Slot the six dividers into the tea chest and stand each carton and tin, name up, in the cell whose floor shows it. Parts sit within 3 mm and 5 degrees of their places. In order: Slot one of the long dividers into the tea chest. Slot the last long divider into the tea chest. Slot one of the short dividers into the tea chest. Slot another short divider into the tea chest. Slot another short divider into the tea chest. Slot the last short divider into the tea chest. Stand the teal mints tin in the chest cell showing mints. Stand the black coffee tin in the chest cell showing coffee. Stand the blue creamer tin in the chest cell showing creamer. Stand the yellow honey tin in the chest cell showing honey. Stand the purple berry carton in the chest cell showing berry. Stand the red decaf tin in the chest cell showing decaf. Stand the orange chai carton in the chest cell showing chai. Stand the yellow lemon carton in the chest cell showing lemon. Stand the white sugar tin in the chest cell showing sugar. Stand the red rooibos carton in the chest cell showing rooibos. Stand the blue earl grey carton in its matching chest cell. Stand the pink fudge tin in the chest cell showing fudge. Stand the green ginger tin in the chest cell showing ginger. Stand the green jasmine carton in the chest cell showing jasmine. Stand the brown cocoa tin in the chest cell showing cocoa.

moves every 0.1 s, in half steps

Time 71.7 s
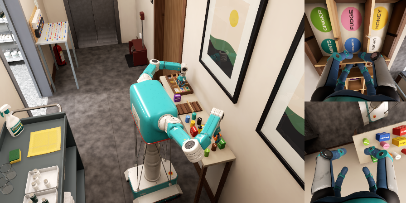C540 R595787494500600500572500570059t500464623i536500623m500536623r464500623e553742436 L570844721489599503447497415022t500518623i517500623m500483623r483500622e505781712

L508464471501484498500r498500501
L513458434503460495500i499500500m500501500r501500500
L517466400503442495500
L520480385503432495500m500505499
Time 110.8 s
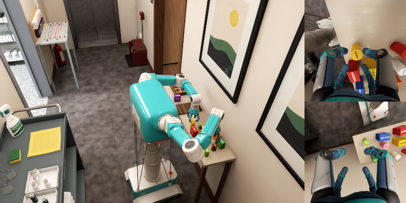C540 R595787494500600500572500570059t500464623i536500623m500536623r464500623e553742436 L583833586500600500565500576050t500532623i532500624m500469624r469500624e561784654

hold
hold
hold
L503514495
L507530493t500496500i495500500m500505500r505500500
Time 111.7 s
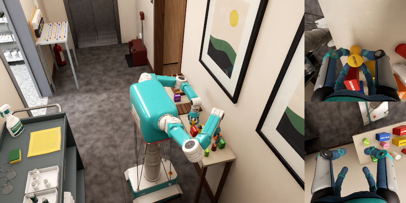C540 R595787494500600500572500570059t500464623i536500623m500536623r464500623e553742436 L584840585500600500565500576038t500526623i526500624m500475624r475500624e560788653

Lt500495500i494500500m500506500r506500500
Lt500499500i497500499m500503499r503500499
L498498499t500496498i492500496m500508496r508500496
Lt500492496i487500494m500513494r513500494
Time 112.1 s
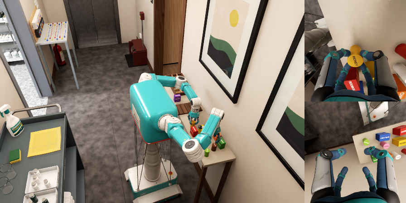C540 R595787494500600500572500570059t500464623i536500623m500536623r464500623e553742436 L584840585500600500565500576033t500524623i524500624m500477623r477500624e560788653

Lt500490495i485500493m500515493r515500493
Lt500491496m500514494
L498494499
L498480499r514500494
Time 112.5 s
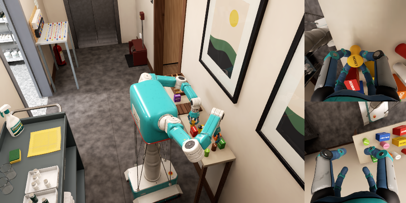C540 R595787494500600500572500570059t500464623i536500623m500536623r464500623e553742436 L584840585500600500565500576032t500523623i523500623m500478623r477500623e560788653

L498458503
L496428517
L491410538
L485422572500502500500e486454570
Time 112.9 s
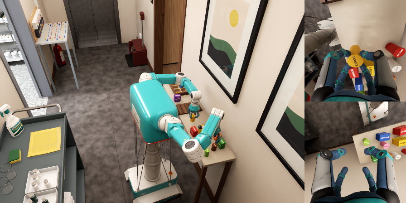C540 R595787494500600500572500570059t500464623i536500623m500536623r464500623e553742436 L583824591501600500565500576032t500523623i523500623m500478623r477500623e560781657

L481448603500504500500e471454596
L476472620e453470611
L475490626502502501500
L474498627502504501500
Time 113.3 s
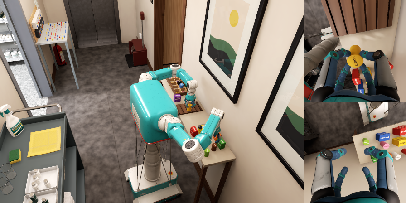C540 R595787494500600500572500570059t500464623i536500623m500536623r464500623e553742436 L578819618500600500567500574032t500523623i523500623m500478623r477500623e551775680

L475498626
L475498626500502500500
L475498626500504500500
L475498626
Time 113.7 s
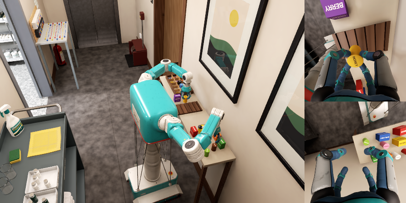C540 R595787494500600500572500570059t500464623i536500623m500536623r464500623e553742436 L572820645500600499569500572032t500523623i523500623m500478623r477500623e531774700

L476498627502502501500
L476498627503502499500
L476498627501504498500
L475498626
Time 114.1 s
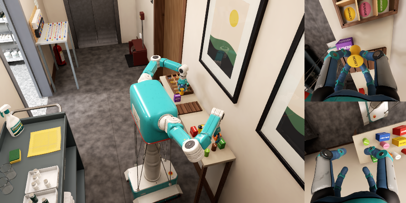C540 R595787494500600500572500570059t500464623i536500623m500536623r464500623e553742436 L567820674500600500570500571032t500523623i523500623m500478623r477500623e509770712

L474502623502502501500
L479514609502502501500
L483528588500504500500
L491532552
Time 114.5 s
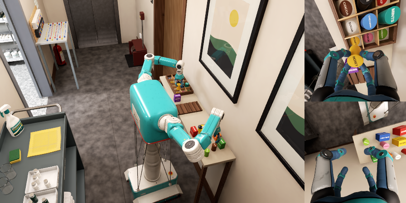C540 R595787494500600500572500570059t500464623i536500623m500536623r464500623e553742436 L563824696500600499572501570032t500523623i523500623m500478623r477500623e494768715

L495526521
L498514503
hold
L498498499
hold
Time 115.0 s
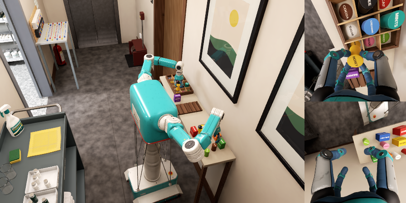C540 R595787494500600500572500570059t500464623i536500623m500536623r464500623e553742436 L562827697500600500572500570032t500523623i523500623m500478623r477500623e493769715

hold
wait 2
L501510498500498500500
L502524497502498501500
L501536498502498501500
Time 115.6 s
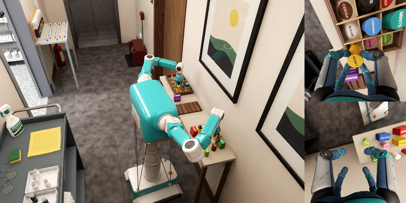C540 R595787494500600500572500570059t500464623i536500623m500536623r464500623e553742436 L563831697499600501571500570032t500523623i523500623m500478623r477500623e493770715

L500542500
L500536500
L500522500t500493498i489500496m500511496r511500496
L500508500t500498499i496500499m500504499r504500499
